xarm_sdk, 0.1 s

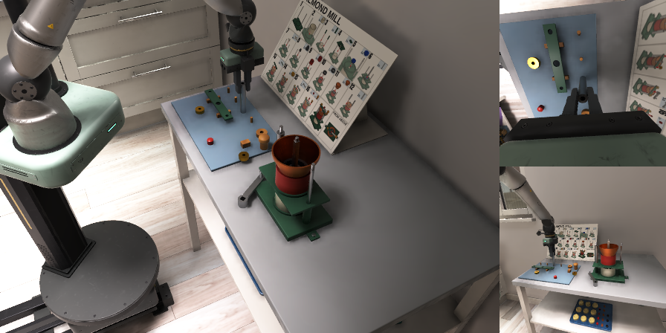R 429 359 96, 0 0 -100, 68 73 0, 17. Camera 821 -591 806, -26 66 -71, 93 36 -1
arm.set_servo_cartesian([428.7, 359.5, 96.2, -179.8, 0.1, 136.9])
arm.set_gripper_position(132)

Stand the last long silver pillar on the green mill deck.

arm.set_servo_cartesian([429.2, 359.7, 110.7, -179.9, 0.1, 136.9])
arm.set_gripper_position(1)
